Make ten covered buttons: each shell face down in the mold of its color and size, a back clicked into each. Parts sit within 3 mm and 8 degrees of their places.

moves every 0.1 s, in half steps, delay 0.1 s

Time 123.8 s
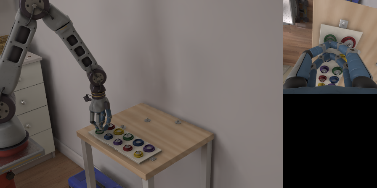C524 R448697601500600500557500582000t518494646i518507646m482504645r482494645e400554585

Rt500499500i500501500m500501500r500499500
R500504500
Rt500499499i500500499m500500499r500500499
Rm500500499r500500499
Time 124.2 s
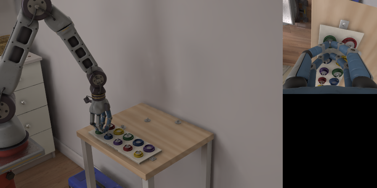C524 R448699602500600500557500582002t518492646i518510647m482506646r482492646e402555586

Rt500495500i500504500m500504500r500496500
Rt500490500i500509499m500510500r500492500
Rt500486501i500512500m500512501r500490501
Rt500487501r500492501
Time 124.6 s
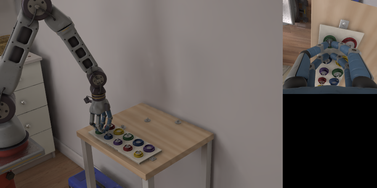C524 R448699602500600500557500582008t518488646i518512646m482510646r482489645e402555586

Rt500496501i500503501
Rt500502500
R500496500t500502500i500499500m500498500r500501500
R506482504t500504500i500496500m500497500r500503500
